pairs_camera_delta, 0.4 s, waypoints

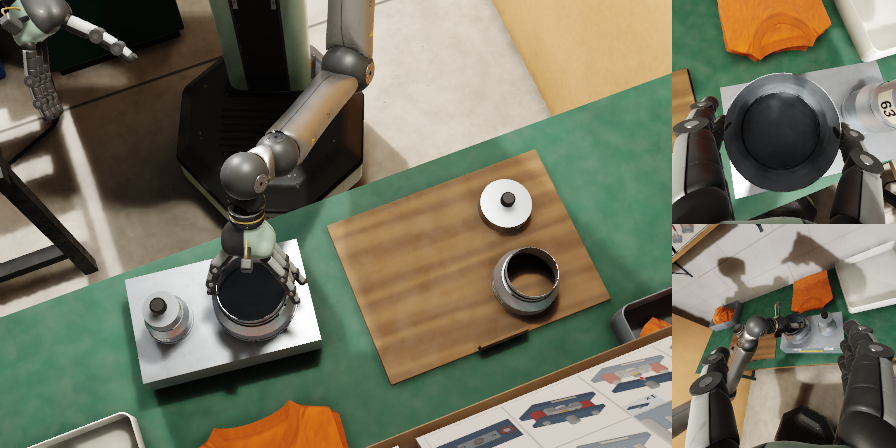R -371 -212 1291, 56 79 24, -83 51 22, 126, tips 0 -75 145, 23 74 147, 0 74 147, -23 74 147. L -149 112 1527, -1 81 59, -100 -2 1, 121, tips 0 69 146, 23 -79 145, 0 -70 147, -23 -89 140. Base. Camera 1642, -1 -33 -94

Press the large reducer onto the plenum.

R: position x=+1 y=-2 z=+0 rotation rx=-0.1 ry=-0.1 rz=+0.0 | L: position x=+3 y=-10 z=-24 rotation rx=+0.2 ry=+0.1 rz=-0.1 grip=+5 thumb thumb_x=+0 thumb_y=+2 thumb_z=+1 index index_x=+0 index_y=+1 index_z=+0 middle middle_x=+0 middle_y=-2 middle_z=+1 ring ring_x=+0 ring_y=-1 ring_z=+0 | base forward=+0 left=+0 turn_left=+0.0
